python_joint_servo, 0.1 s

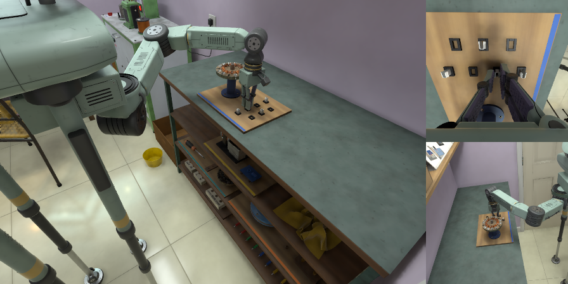R joints -48 106 82 104 72 93 36, 702 -51 43, 0 0 -100, -100 6 0, 12. Torso joints 583. Base. Camera 103 -601 545, 45 59 -67, 80 -60 0
arm.servo_j([-0.841, 1.855, 1.434, 1.814, 1.260, 1.631, 0.625])
arm.gripper.move(0.012)
torso.move(0.583)
base.move(0.000, 0.000, 0.000)

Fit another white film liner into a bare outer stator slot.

arm.servo_j([-0.842, 1.859, 1.429, 1.812, 1.255, 1.636, 0.626])
arm.gripper.move(0.009)
